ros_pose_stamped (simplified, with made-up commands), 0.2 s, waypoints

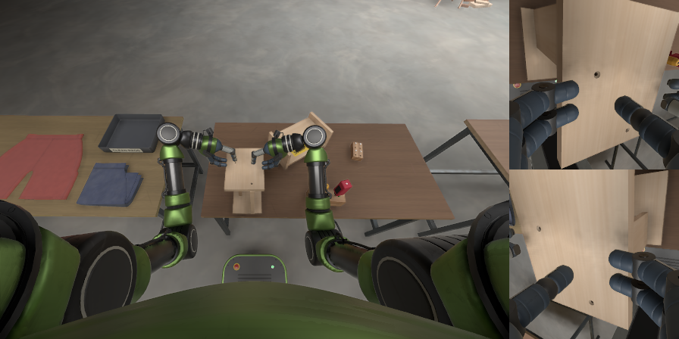R 489 -22 381, 0 50 -87, 1 -87 -50, 31, tips 0 -27 145, 12 21 146, -12 21 146. L 503 107 380, 1 -50 -86, 1 -86 50, 31, tips 0 27 145, 12 -21 145, -12 -21 146. Base. Head 0 60. Camera 100 0 1013, 50 0 -87, 0 -100 0
right_pose: {position: {x: 0.4892, y: -0.0218, z: 0.3807}, orientation: {x: -0.966, y: -0.003, z: -0.002, w: 0.258}}
right_gripper: {position: 0.0308}
right_thumb: {thumb_x: 0.0000, thumb_y: -0.0271, thumb_z: 0.1455}
right_index: {index_x: 0.0115, index_y: 0.0211, index_z: 0.1461}
right_middle: {middle_x: -0.0115, middle_y: 0.0205, middle_z: 0.1456}
left_pose: {position: {x: 0.5030, y: 0.1070, z: 0.3800}, orientation: {x: 0.965, y: 0.005, z: 0.005, w: 0.261}}
left_gripper: {position: 0.0308}
left_thumb: {thumb_x: 0.0000, thumb_y: 0.0268, thumb_z: 0.1453}
left_index: {index_x: 0.0115, index_y: -0.0215, index_z: 0.1454}
left_middle: {middle_x: -0.0115, middle_y: -0.0206, middle_z: 0.1457}
base: {forward: 0.0000, left: 0.0000, turn_left: 0.000}
head: {pan: 0.000, tilt: 1.051}

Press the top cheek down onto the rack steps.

right_pose: {position: {x: 0.4785, y: 0.0065, z: 0.3830}, orientation: {x: -0.965, y: -0.007, z: 0.000, w: 0.262}}
right_gripper: {position: 0.0355}
right_thumb: {thumb_x: 0.0000, thumb_y: -0.0268, thumb_z: 0.1454}
right_index: {index_x: 0.0115, index_y: 0.0261, index_z: 0.1471}
right_middle: {middle_x: -0.0115, middle_y: 0.0261, middle_z: 0.1468}
left_pose: {position: {x: 0.5343, y: 0.0833, z: 0.3823}, orientation: {x: 0.965, y: 0.001, z: 0.003, w: 0.261}}
left_gripper: {position: 0.0353}
left_thumb: {thumb_x: 0.0000, thumb_y: 0.0271, thumb_z: 0.1453}
left_index: {index_x: 0.0115, index_y: -0.0250, index_z: 0.1463}
left_middle: {middle_x: -0.0115, middle_y: -0.0258, middle_z: 0.1468}
base: {forward: 0.0001, left: -0.0001, turn_left: 0.000}
head: {pan: -0.002, tilt: 1.051}
